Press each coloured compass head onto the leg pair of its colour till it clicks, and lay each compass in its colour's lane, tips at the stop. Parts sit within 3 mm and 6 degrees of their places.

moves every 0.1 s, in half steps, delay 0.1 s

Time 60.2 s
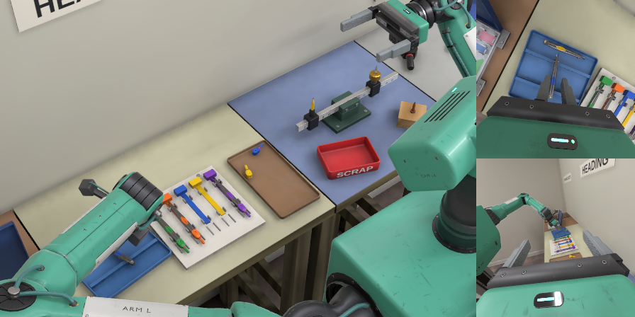C547 R560735546414506449450504586110e655795524 L437804469468592522555499584022e427721374

hold
L500512496499500503500
L500526493
L501528495
L501522497
L501512497
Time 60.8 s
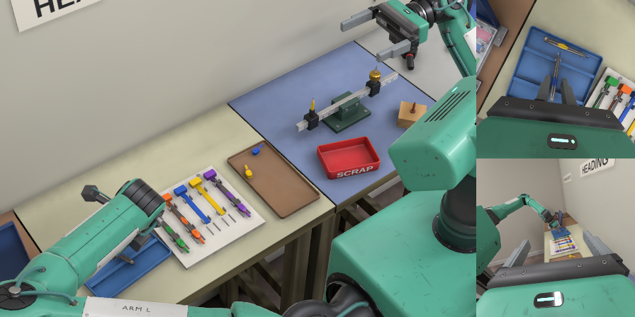C547 R560735546414506449450504586110e655795524 L437808468467592522555500584022e426723375

hold
hold
L501498497500500500477
hold
hold
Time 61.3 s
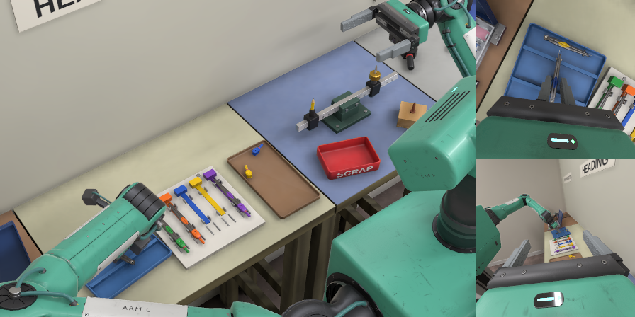C547 R560735546414506449450504586110e655795524 L437810468467592522555500584012e426724375

hold
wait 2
L503484501e501488506
L508470505
L536466521500508500500
L566470540499516498500
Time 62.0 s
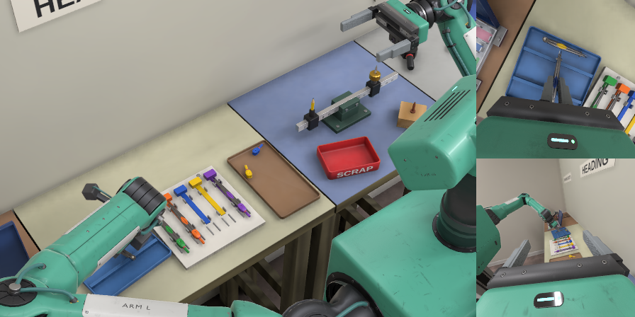C547 R560735546414506449450504586110e655794524 L437807469467592522555500584011e426722376

L584478555499520498500e509480578
L592488557500522500500e515484591
L596494559500522500500e518490592
L595500558500522500500e520500593
L588506555502522499500e523504586
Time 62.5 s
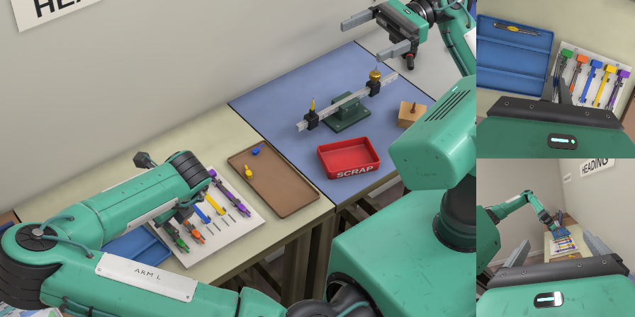C547 R560735546414506449450504586110e655795524 L460802483472592527569500572011e429718395

L579512551502520499500e524506579
L555514534502514499500e520510558
L532514518
L512510505500502500500
L502502499500502500500
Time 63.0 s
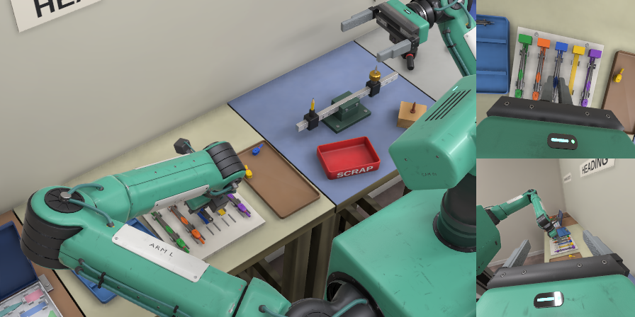C547 R560735546414506449450504586110e655795524 L478806495476592531579500561011e435719413

hold
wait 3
L498498497
hold
hold
hold
